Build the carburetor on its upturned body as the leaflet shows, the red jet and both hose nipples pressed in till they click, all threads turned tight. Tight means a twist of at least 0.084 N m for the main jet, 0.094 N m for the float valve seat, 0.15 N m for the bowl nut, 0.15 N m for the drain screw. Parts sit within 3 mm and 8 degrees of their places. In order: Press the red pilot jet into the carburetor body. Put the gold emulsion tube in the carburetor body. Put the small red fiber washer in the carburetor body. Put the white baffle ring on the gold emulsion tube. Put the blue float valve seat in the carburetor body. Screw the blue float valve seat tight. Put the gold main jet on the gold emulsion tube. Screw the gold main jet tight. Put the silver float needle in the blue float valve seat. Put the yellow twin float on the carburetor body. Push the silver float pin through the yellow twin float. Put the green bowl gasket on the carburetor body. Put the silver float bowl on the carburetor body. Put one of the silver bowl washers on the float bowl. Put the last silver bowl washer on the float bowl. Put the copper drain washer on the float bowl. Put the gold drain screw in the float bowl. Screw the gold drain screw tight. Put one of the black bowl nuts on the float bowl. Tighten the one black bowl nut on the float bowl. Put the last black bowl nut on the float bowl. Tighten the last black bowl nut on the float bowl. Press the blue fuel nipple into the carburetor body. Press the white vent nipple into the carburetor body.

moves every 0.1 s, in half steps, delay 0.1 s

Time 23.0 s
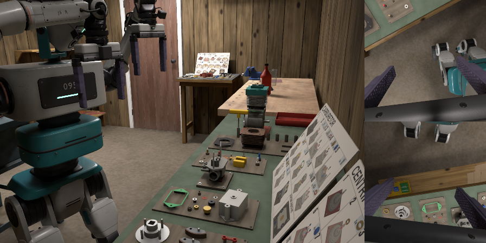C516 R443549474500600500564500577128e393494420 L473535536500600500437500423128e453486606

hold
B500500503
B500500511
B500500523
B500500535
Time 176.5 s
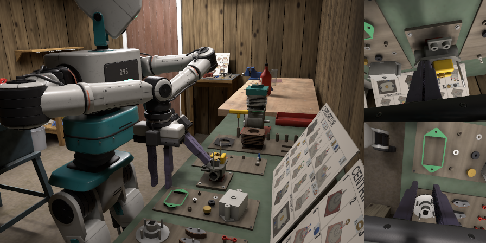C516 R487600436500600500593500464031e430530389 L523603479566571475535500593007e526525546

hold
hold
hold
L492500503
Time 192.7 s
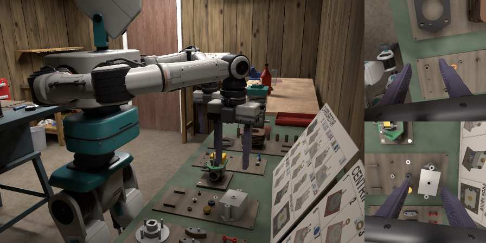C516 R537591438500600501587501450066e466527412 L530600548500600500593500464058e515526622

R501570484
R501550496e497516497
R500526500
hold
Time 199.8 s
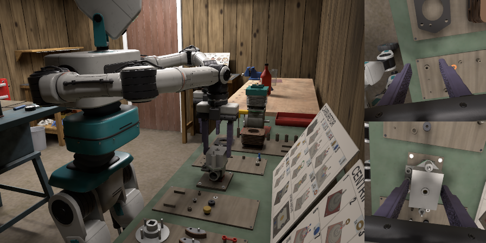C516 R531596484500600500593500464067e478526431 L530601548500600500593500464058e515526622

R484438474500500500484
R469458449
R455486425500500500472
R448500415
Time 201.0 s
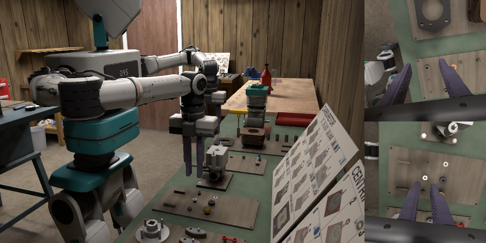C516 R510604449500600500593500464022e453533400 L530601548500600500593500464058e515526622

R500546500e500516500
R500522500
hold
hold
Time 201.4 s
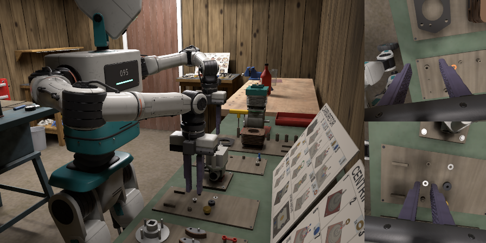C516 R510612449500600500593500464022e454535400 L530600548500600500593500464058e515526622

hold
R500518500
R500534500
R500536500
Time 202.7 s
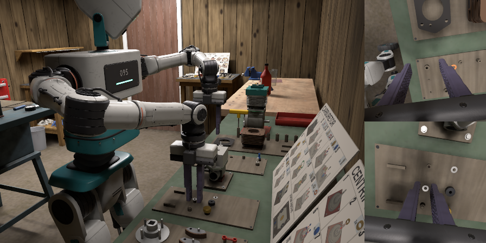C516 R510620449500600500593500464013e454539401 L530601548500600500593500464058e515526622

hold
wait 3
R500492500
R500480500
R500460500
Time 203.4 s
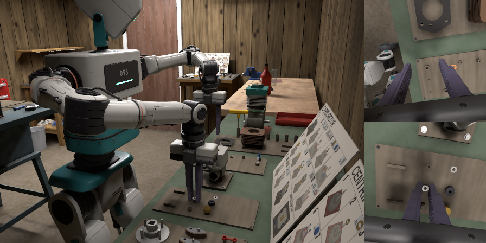C516 R510618449500600500593500464013e454538401 L530601548500600500593500464058e515526622

R500438500
R501418501
R504408507
R512406517
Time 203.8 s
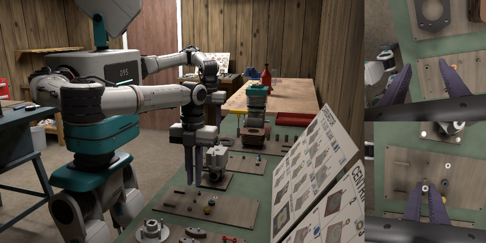C516 R511601449500600500593500464013e453530400 L530601548500600500593500464058e515526622

R522412532
R537434551
R547458566
R550480575e559482563
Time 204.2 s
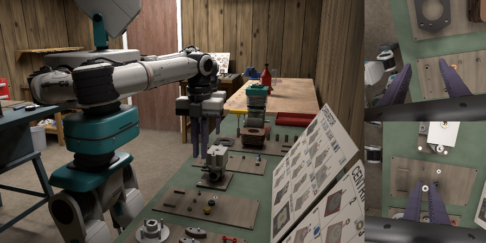C516 R518586460500600500593500464013e462523409 L530601548500600500593500464058e515526621

R549492571e551488562
R538498555e540492554
R527502539e524498536 L500500500
R515500519
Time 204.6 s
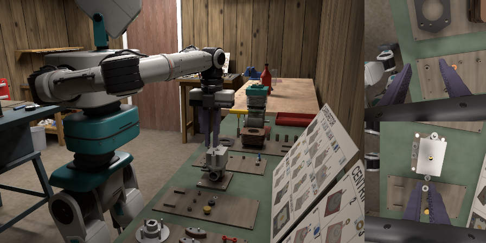C516 R526585472499600500593501464013e472522421 L530601548500600500593500464058e515526621

hold
hold
R500500500501500499500
R500504500
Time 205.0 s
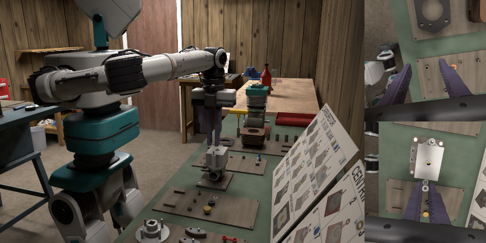C516 R527585473500600500593500464013e472522422 L530600548500600500593500464058e515526622

R500516500
R500528500
R500530500
R500522500
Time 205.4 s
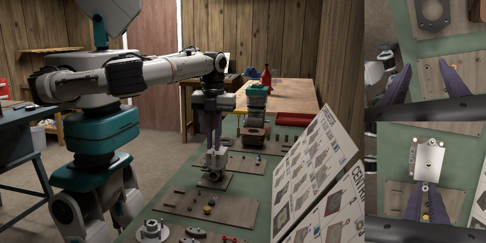C516 R527590473500600500593500464013e472524421 L530601548500600500593500464058e515526622

R500516500
R500516500
R499514499
R500512500
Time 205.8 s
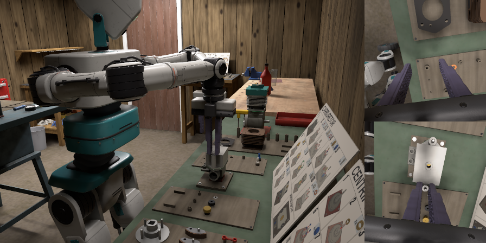C516 R527593473500600500593500464013e472526421 L530601548500600500593500464058e515526622

R500508500
hold
hold
R500502500
R500500500500500500507
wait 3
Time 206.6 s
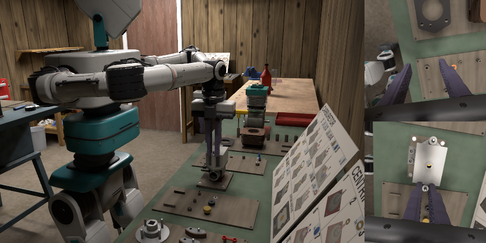C516 R527594473500600500593500464013e472526421 L530601548500600500593500464058e515526622

hold
hold
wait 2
R500480500
R501460499503500500500
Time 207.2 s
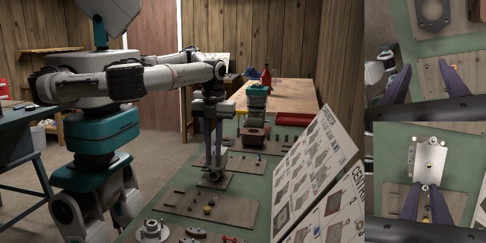C516 R526594473500600500593500464020e472525421 L530600548500600500593500464058e515526622

R501454490513500495500
R501460479525500491500
R500476467536500485500
R500494462543500483500
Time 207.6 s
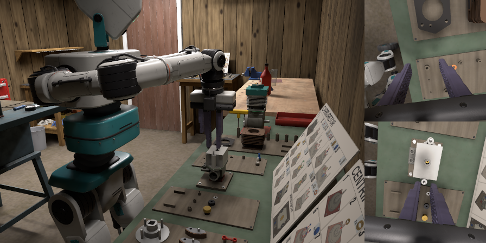C516 R527584470505599513593500464020e464526410 L530601548500600500593500464058e515526622

R502506460546500483500
R502514460548500482497
R500536462545500482500
R499558466539500485500
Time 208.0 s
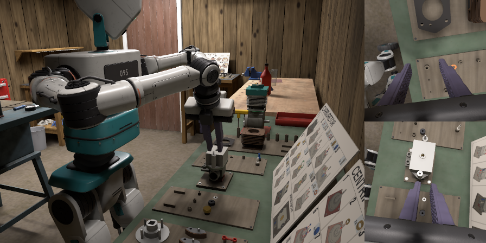C516 R527586461518587546593500464020e446540396 L530600548500600500593500464058e515526622

R499578477527500492500
R502590489513500495500
R501594496
R499588499501502499500
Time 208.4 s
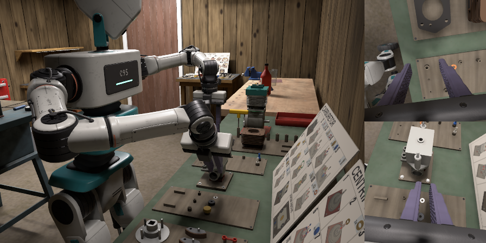C516 R527604457523577560593500464017e440552395 L530600548500600500593500464058e515526622

R499568501
R500546500
R500522500
hold
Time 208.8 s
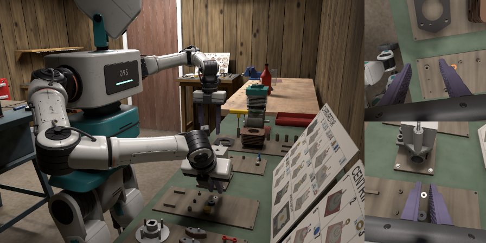C516 R527617457524576560593500464017e439557396 L530600548500600500593500464058e515526622

hold
R500500500
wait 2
R500506500
R500514500
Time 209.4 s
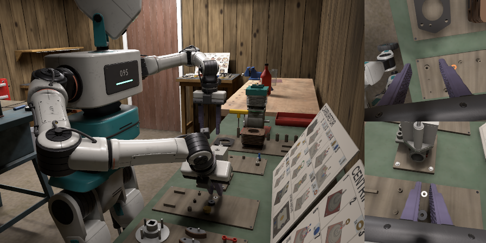C516 R527618457524576560593500463017e439557396 L530600548500600500593500464058e515526622

R501514501
R501510501
hold
hold
R499504499499498501497
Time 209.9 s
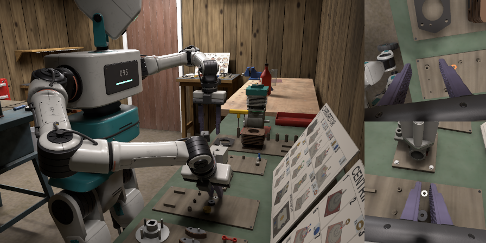C516 R527619457524576560593500463017e440558396 L530600548500600500593500464058e515526622

hold
R500504497500500500496
hold
R500504500500500500497
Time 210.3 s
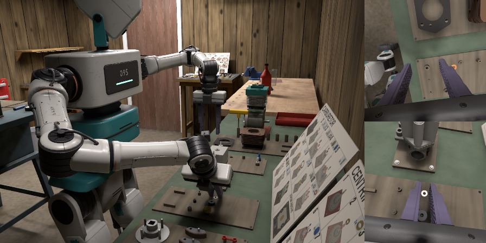C516 R527619457524576560593500464013e440558396 L530600548500600500593500464058e515526622

hold
hold
hold
R499502499
R499498499
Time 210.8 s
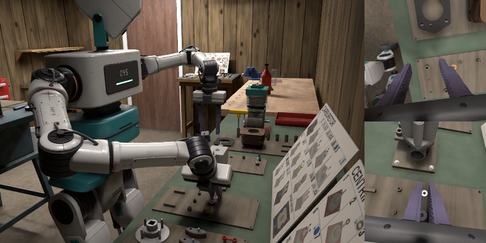C516 R527619457524576560593500464012e440558396 L530600548500600500593500464058e515526622

R500496500
R500494500e503488497
R500492500
hold
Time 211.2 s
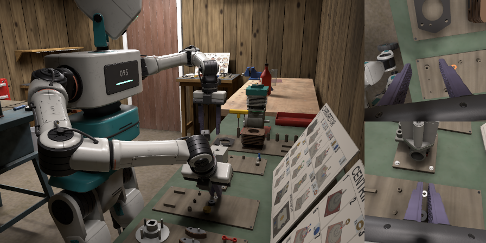C516 R527618457523576560593500464010e440556396 L530601548500600500593500464058e515526622

hold
R500480500499498499500
R499464499497490497500
R496472496488468492500
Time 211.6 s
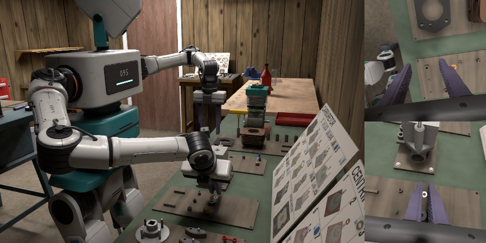C516 R527614457523577560594498467010e440555395 L530600548500600500593500464058e515526622

R491492492481448488506
R491500489478438485500
R491502486476434485510
R491504486474432484500
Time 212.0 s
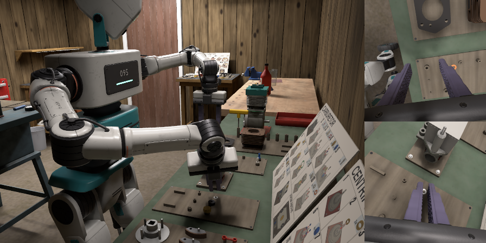C516 R525613454506584553598486511020e449552399 L530600548500600500593500464058e515526622

R492504485475432482500
R494504483475432482500
R494502483474434484500
R494502483474434484500
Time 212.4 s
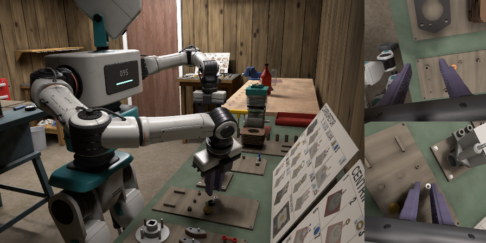C516 R524614451494593537577481561020e456548404 L530600548500600500593500464058e515526622

R497502483475432482503
R498502482475432482500
R498502482476434485504
R499500483476438485500e510474504
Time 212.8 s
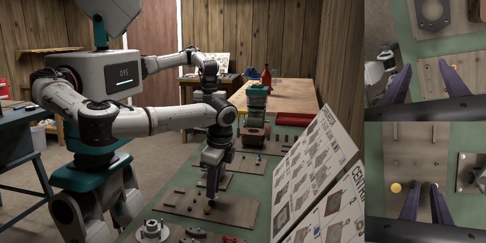C516 R523614447493599515535488593020e459545406 L530600548500600500593500464058e515526622

R501500487478442485506e500478497
R502500489484454488500
R500500492490470493500
R500500494494484497500
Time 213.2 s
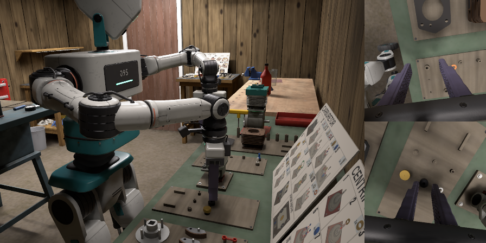C516 R523614444499600501500499600026e459541406 L530600548500600500593500464058e515526622

hold
hold
R500514500
R500526500
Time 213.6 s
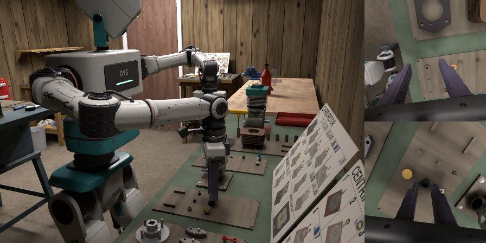C516 R523615444500600500497500600026e459542406 L530600548500600500593500464058e515526622

R500530500
R501524501
hold
hold
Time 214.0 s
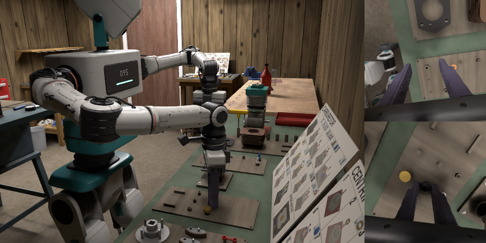C516 R523620444499600500497500600026e459544406 L530600548500600500593500464058e515526622

R500500500499500499485
hold
hold
hold
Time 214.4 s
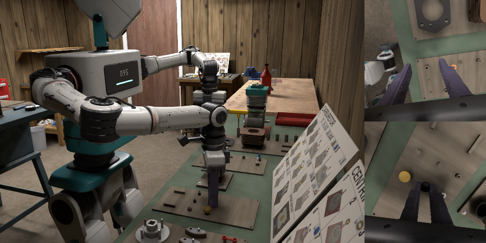C516 R523620444500600500497500600018e459544406 L530600548500600500593500464058e515526622

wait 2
R501494501500500500490
R506488505
R518490522
R529496536
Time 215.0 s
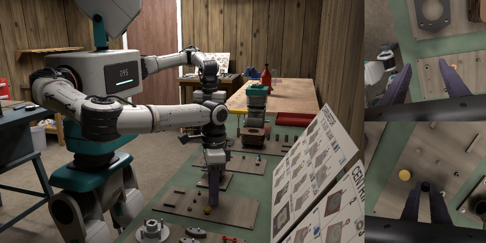C516 R525619446500600500497500600017e461543408 L530600548500600500593500464058e515526622

R535500541
R534500540
R523506528
R512510514
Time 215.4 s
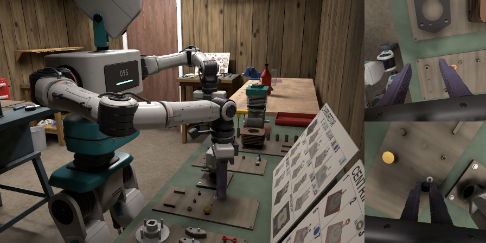C516 R532619454500600499497501600017e468544416 L530601548500600500593500464058e515526622

hold
R500502500
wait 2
R500500500
hold
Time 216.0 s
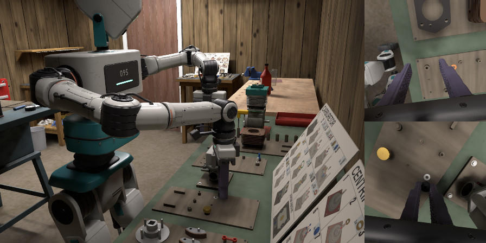C516 R532620455500600500497500600017e468545416 L530600548500600500593500464058e515526622

hold
R499502501
hold
R497502500
R496502499500504500500
R496500496500516500500
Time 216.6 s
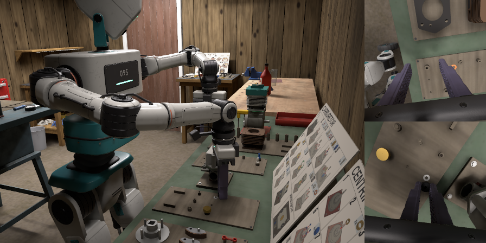C516 R532620455500600500499500600017e468545416 L530600548500600500593500464058e515526622

R497500494501530501500
R498500493501538501500
R498500493500538500500
R497500494499538499500
